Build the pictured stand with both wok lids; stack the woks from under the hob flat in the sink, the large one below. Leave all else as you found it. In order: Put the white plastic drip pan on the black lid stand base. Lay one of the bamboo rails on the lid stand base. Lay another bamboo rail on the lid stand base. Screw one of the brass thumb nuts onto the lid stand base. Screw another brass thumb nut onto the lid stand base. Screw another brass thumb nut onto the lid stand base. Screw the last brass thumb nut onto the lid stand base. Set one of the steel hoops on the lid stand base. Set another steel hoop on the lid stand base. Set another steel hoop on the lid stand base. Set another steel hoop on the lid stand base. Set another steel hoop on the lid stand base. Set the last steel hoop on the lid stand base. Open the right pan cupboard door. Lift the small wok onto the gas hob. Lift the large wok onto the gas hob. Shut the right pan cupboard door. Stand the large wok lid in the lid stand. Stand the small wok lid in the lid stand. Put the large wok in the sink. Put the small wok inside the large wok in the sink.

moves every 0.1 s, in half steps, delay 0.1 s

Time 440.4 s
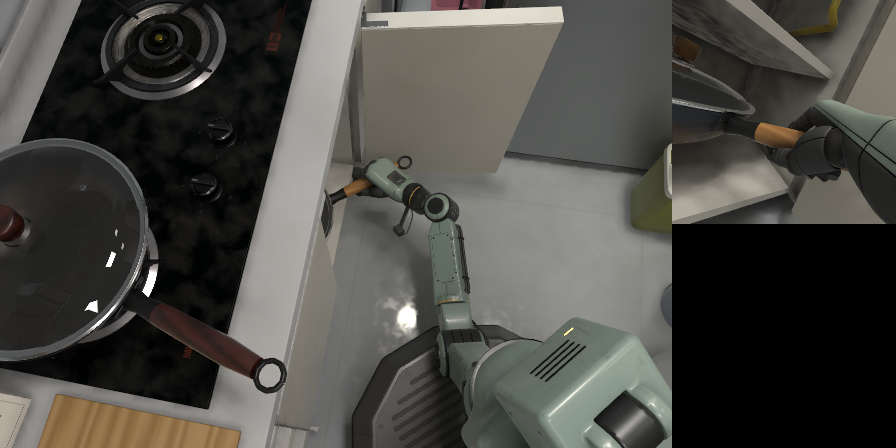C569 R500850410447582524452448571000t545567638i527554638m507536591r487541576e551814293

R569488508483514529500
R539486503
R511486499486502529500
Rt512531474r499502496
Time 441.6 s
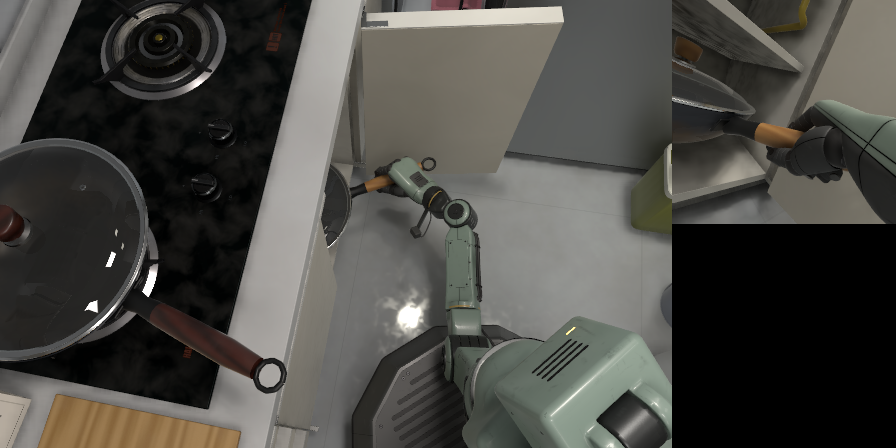C569 R512851412448579531459444572000t545567638i527554637m507536591r487540574e554814290

R499486498490498534500r499503498e501460506
R498484496e501464506
Rr499504499e501472506
hold
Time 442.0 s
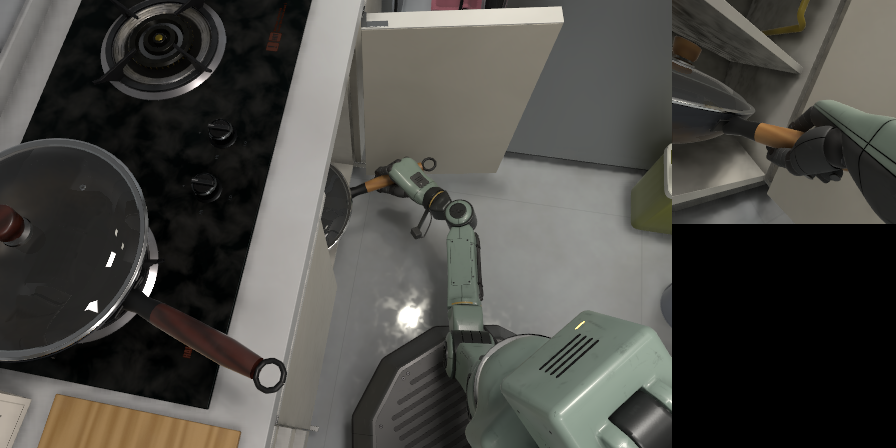C569 R512851412447578532460443572000t545567638i527554637m507536591r487540574e554807291

Rr501504500
Rr501505500
hold
hold
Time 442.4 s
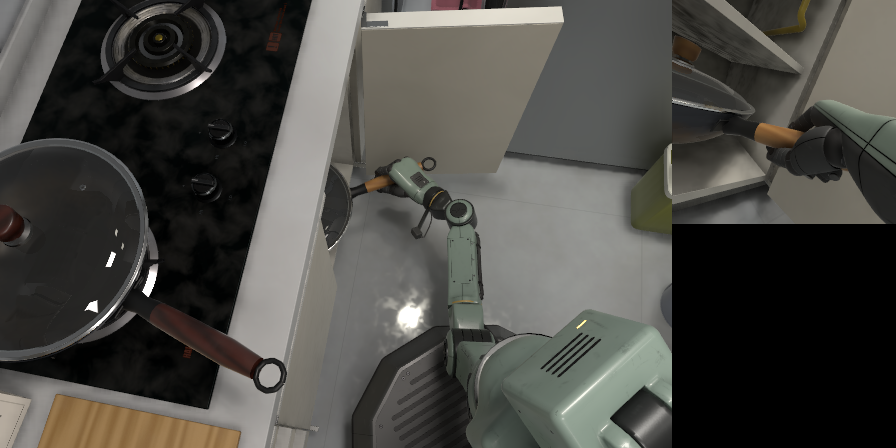C569 R512851413446578532459443571000t545567638i527554637m507536591r487540574e554806292

R502490495492500538500
R503494492495502540500
R503496492496502542500
R503496492494502541500
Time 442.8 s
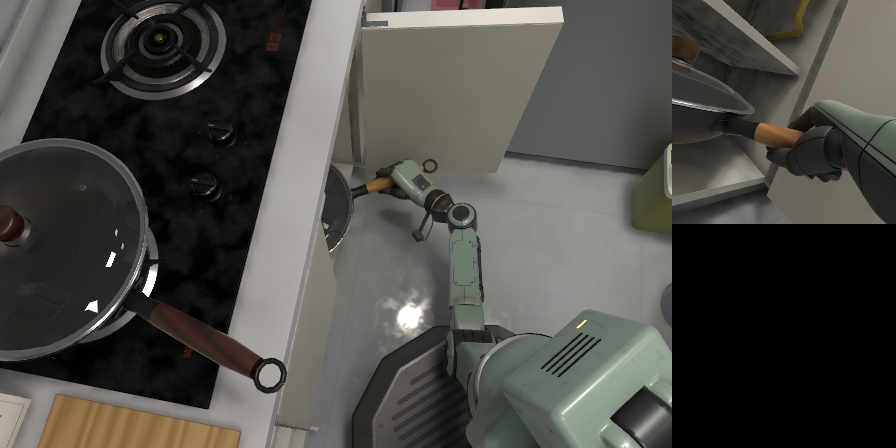C569 R512852412444575535462439569000t545567638i527554637m507536591r487541575e555806291

R502490495492502538500
hold
hold
R498486496
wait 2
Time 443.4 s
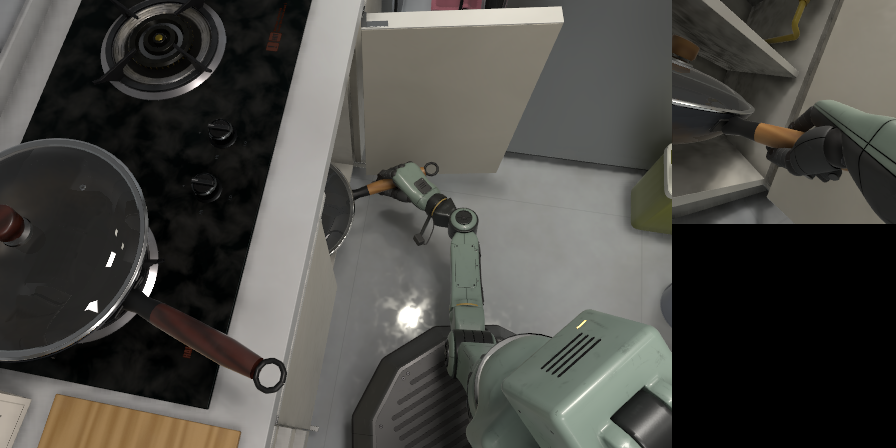C569 R512852412441572537464436568000t545567638i527553637m507536591r487541575e555806291

hold
R497484499
hold
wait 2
R515482499486502529500
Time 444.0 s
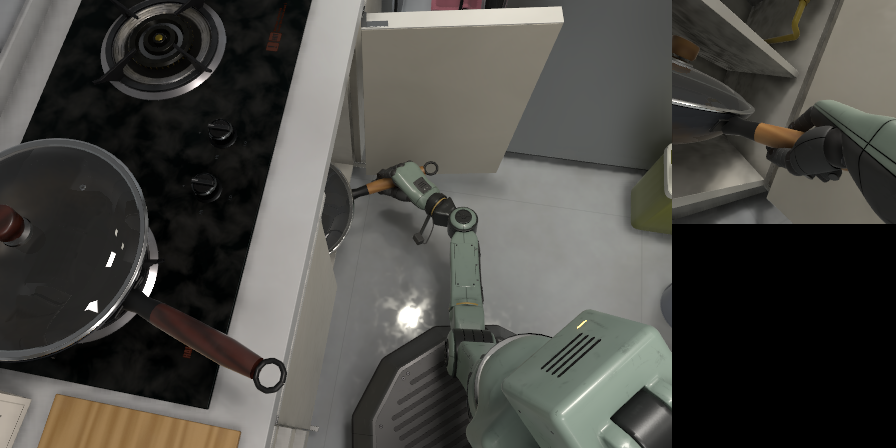C569 R512852412442572537464436568000t545567638i527553637m507536591r487541575e555806292

R529478504485504528500
R525478505
R512482501487502531500
R505484497
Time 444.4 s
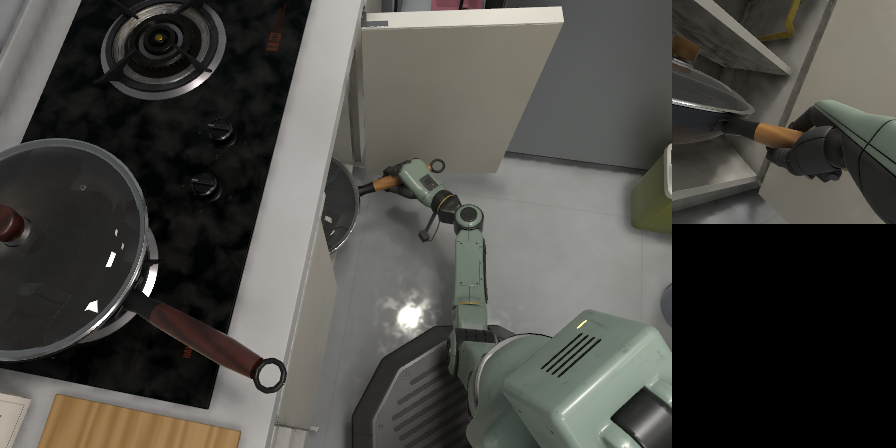C569 R517851414444574538464437569000t546567638i527553637m507536591r487541575e556806292

R505486497487500531500
R506484499
R506484499487502531500
R508484498
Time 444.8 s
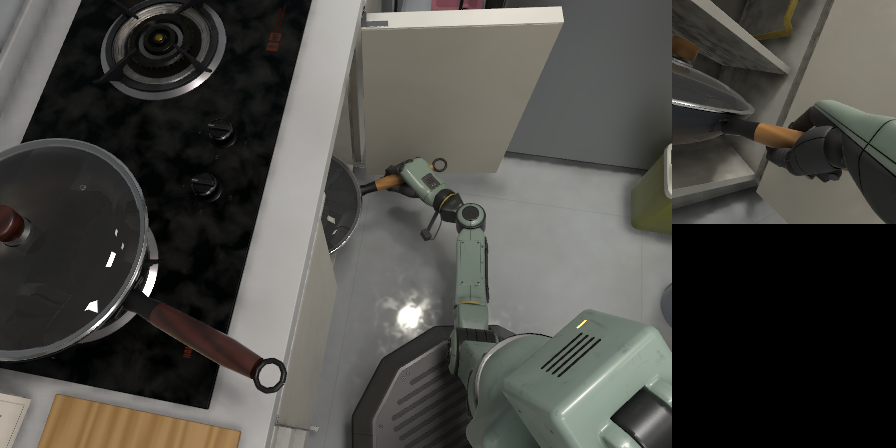C569 R518851414444574537464438570000t546567638i527553637m507536591r487541575e556806292

R508484498
R508484498
R510484497488500530500
R513484498
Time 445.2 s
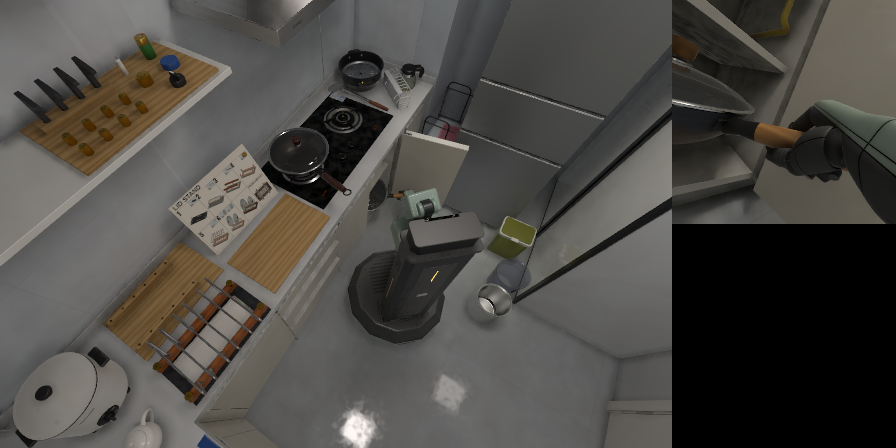C560 R600973573462575555493439579000t546567638i527553637m507536591r487541575e589928446

R511484494
R514484494502502534500
R522486490
R540488482
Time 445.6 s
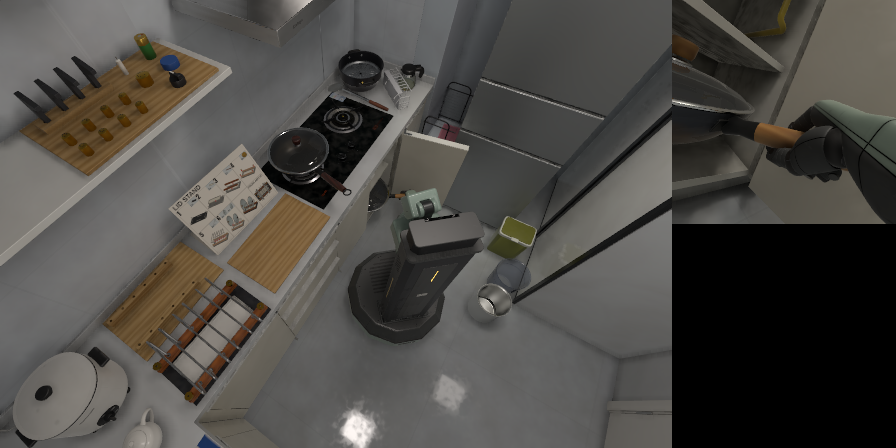C560 R603972572463575555492439579000t546567638i527553637m507536591r487541575e590928446

R558486475
R561486469
R552488466500500535500
R538488470
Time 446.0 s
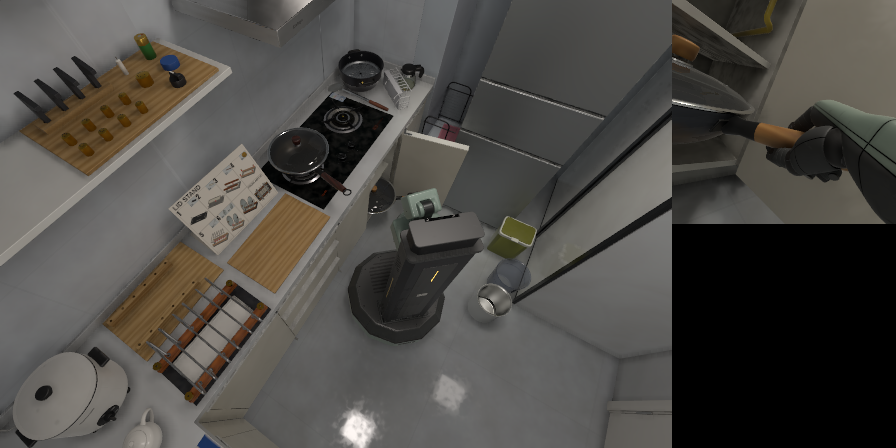C560 R616972567464575555493439579000t546567638i527553637m507536591r487541575e594927446

R526486478
R512486487502502534500
R504488493
R500488497
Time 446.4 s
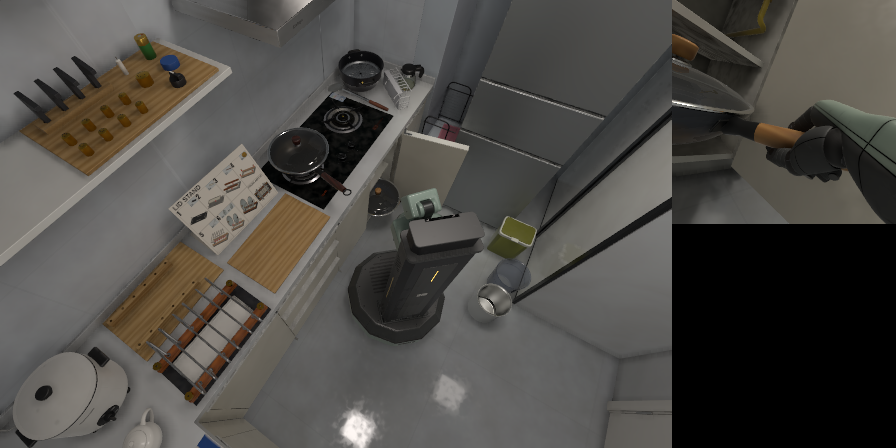C560 R621972563464576555493440579000t546567638i527553637m507536591r487541575e596927445

R500486497
hold
R498486496
R500488494
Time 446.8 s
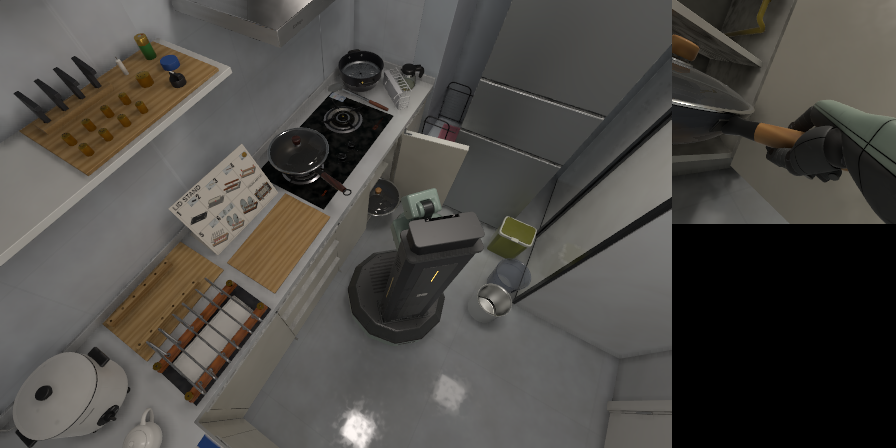C560 R621972563464576555493440579000t546567638i527553637m507536591r487541575e596927445

R503488494
R505488491
R512486487
R530486473
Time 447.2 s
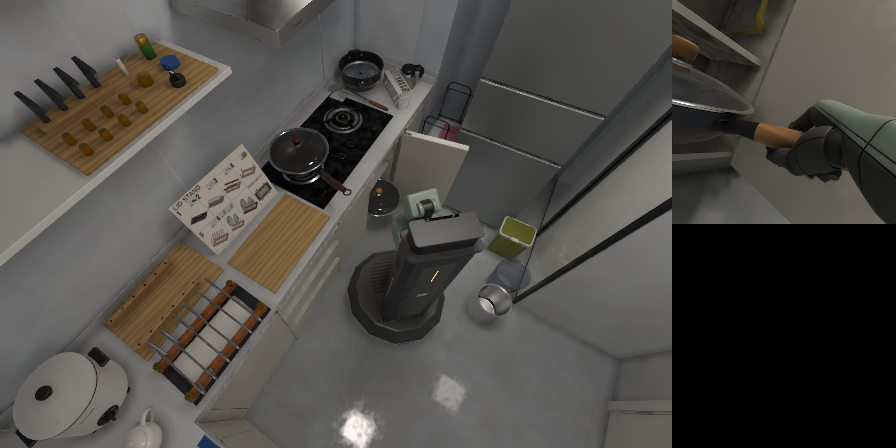C560 R623972562464576554493440580000t546567638i527553637m507536591r487541575e596927444

R546486461
R548488459
R542488465
R541488470
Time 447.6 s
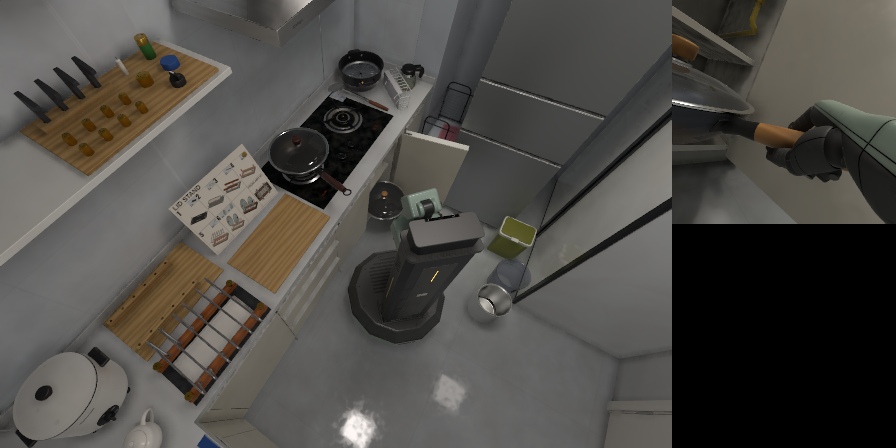C560 R632972555464576555494440579000t546567638i527553637m507536591r487541575e599927443

R542490468
R544490464
R543488458
R532486467e517486496
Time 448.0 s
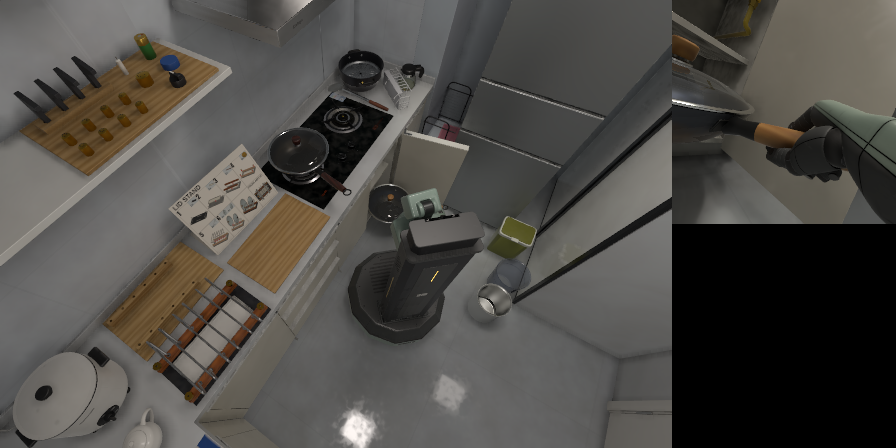C560 R642973548464576555494440579000t546566638i527553637m507536591r487541575e604926442

R520488478e514486499
R523490480e521482503
R533488476e527478506
R526488480503498535500e524478506
